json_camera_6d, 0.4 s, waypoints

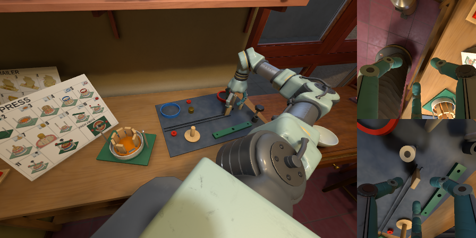R 295 -92 742, 0 69 72, 30 69 -66, 57, tips 0 -37 146, 32 18 146, -32 18 146. L -533 261 257, -1 69 72, -86 -37 35, 60, tips 0 38 147, 33 -19 147, -33 -19 146. Base. Head -49 46. Camera 585, 0 -69 -72
{"right": {"position": [0.295, -0.092, 0.742], "rotation": [0.954, -0.213, 0.209, 0.299, 0.690, -0.659], "gripper": 0.057, "thumb": [0.000, -0.037, 0.146], "index": [0.032, 0.018, 0.146], "middle": [-0.032, 0.018, 0.146]}, "left": {"position": [-0.533, 0.261, 0.257], "rotation": [-0.507, 0.619, -0.600, -0.862, -0.368, 0.348], "gripper": 0.060, "thumb": [0.000, 0.038, 0.147], "index": [0.033, -0.019, 0.147], "middle": [-0.033, -0.019, 0.146]}, "base": [0.000, 0.000, 0.000], "head": [-0.857, 0.803]}

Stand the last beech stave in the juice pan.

{"right": {"position": [0.294, -0.081, 0.751], "rotation": [0.954, -0.213, 0.210, 0.299, 0.690, -0.659], "gripper": 0.036, "thumb": [0.000, -0.025, 0.146], "index": [0.022, 0.012, 0.146], "middle": [-0.022, 0.012, 0.146]}, "left": {"position": [-0.533, 0.262, 0.257], "rotation": [-0.507, 0.619, -0.600, -0.862, -0.368, 0.348], "gripper": 0.060, "thumb": [0.000, 0.039, 0.147], "index": [0.033, -0.019, 0.147], "middle": [-0.033, -0.019, 0.146]}, "base": [0.000, 0.000, 0.000], "head": [-0.856, 0.803]}
